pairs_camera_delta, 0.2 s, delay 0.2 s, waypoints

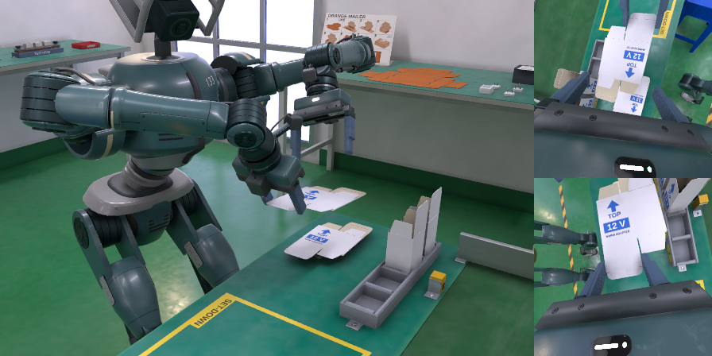R 30 44 1017, 30 61 73, 83 21 -51, 61. L 110 -52 1125, -3 96 -27, -81 13 57, 110. Base. Camera 589, 1 -93 -36

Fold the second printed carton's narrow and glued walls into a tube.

R: position x=-6 y=-36 z=-59 rotation rx=-2.7 ry=-4.1 rz=+0.7 grip=-4 | L: position x=-13 y=-6 z=-56 rotation rx=-13.6 ry=-0.8 rz=+0.4 | base forward=+0 left=+0 turn_left=+0.0
